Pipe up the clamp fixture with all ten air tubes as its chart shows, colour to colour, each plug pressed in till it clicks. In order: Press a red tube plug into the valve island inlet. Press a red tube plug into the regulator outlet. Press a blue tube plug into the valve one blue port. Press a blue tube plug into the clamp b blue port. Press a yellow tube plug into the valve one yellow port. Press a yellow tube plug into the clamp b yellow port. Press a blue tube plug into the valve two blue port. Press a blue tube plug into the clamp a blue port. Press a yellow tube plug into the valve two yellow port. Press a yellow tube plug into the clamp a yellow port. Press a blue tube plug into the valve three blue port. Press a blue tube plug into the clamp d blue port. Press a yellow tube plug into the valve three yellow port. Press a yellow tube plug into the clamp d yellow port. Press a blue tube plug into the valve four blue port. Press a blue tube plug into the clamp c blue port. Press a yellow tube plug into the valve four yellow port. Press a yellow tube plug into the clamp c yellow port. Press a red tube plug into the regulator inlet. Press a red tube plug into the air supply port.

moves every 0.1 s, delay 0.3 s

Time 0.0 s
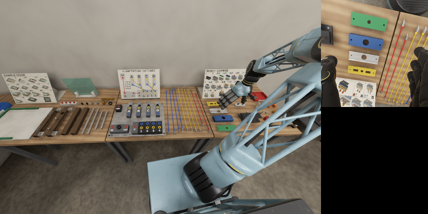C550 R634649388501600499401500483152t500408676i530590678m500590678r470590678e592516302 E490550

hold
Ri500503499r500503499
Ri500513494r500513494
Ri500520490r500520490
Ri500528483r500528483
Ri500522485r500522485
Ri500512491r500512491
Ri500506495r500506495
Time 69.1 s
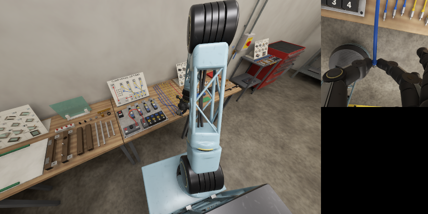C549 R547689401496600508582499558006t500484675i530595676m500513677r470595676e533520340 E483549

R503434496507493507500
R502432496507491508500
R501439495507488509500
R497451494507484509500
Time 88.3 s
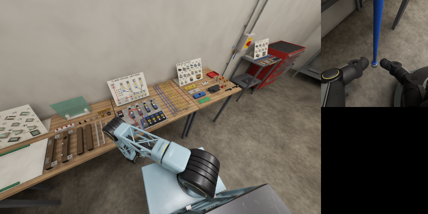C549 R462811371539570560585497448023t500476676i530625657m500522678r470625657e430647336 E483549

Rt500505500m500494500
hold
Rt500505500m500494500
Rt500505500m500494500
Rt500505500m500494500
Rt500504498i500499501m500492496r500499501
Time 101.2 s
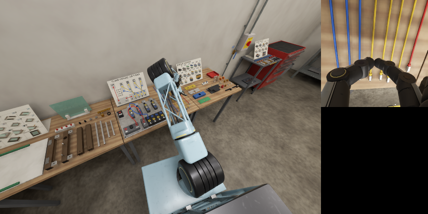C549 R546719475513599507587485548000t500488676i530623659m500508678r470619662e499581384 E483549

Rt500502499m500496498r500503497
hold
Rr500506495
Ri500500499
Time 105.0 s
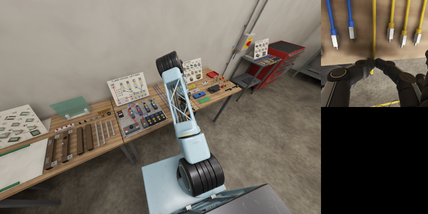C549 R566733437518598508590480540000t500490675i530612667m500509678r470610668e508571383 E483549

R505511481500510492500t500493500m500507500
R503511490t500491500m500509500
R501509495499502498500r500502498
R500506498
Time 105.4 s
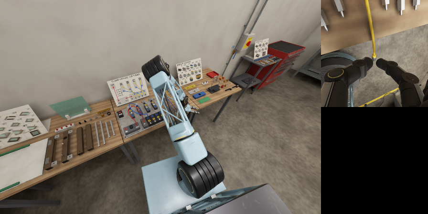C549 R569734424533594504593467519006t500484675i530624657m500514678r470625657e491576379 E483549

hold
hold
hold
R501501502498499500500
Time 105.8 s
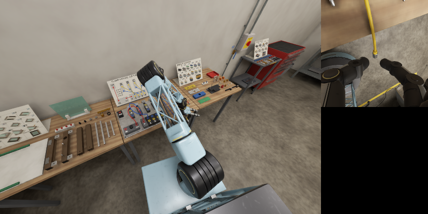C549 R570738421536593502592464515023t500476676i530624657m500522678r470623659e486582380 E483549

R502504505495498499500
R504507507492498499500
R505510507491498499500
R506511504493499499500
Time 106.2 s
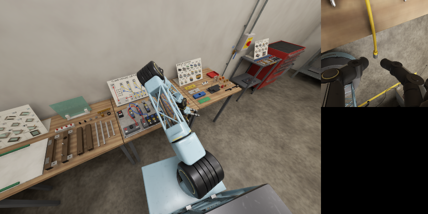C549 R570738422537593501592464516024t500476675i530624657m500523678r470623659e485583380 E483549

R505513501496499500500e497520505
R505512500e502513505
R505511499e505508505
R504508499e503505503
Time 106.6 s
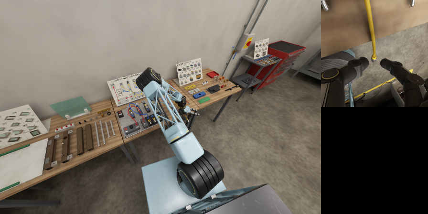C549 R572742423538592491591465522024t500476675i530624657m500523678r470623659e482594382 E483549

R502505499e502503502
R501502500e502501501
Re500500500
hold
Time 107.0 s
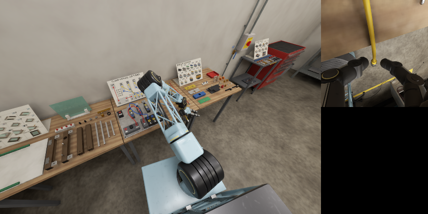C549 R573746423538592490591465523024t500476675i530624657m500523678r470623659e483598384 E483549

hold
Rt500501500m500498500r500502498
Rt500504500m500495500
hold
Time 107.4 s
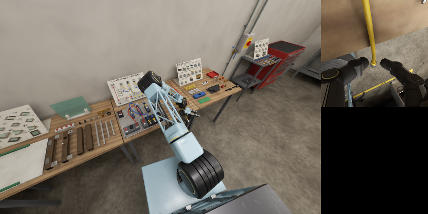C549 R574747423538592490591465523024t500476675i530624657m500523678r470623659e483599384 E483549

Rt500504500m500495500r500502498
Rt500504500m500495500
Rt500504500m500495500
Rt500504500m500495500
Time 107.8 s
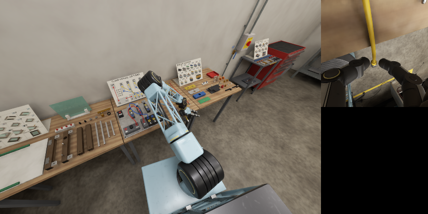C549 R574747423538592490591465523017t500479675i530624657m500518678r470622659e483599384 E483549

Rt500503499m500494498
Rt500511495i500495504m500481491r500499500
Rt500520491i500493506m500469483r500496503
Rt500522489i500492506m500465480r500493505
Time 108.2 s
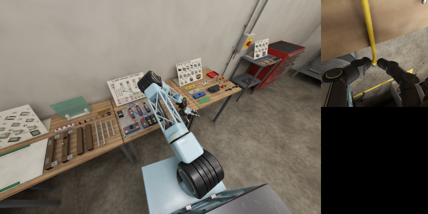C549 R574747423538592490591465523010t500482676i530624657m500515679r470622660e483599384 E483549

Rt500522489i500492506r500494504
Ri500492506r500496503
Ri500492505
Rt500521490i500492505r500501499
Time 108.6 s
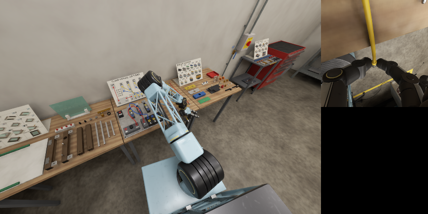C549 R574747423538592490591465523006t500483675i530617663m500513677r470612668e483599384 E483549

Ri500492505
R500495499500499501500i500492505
R501488498500497503500i500492504
R503477497500495505500i500491504
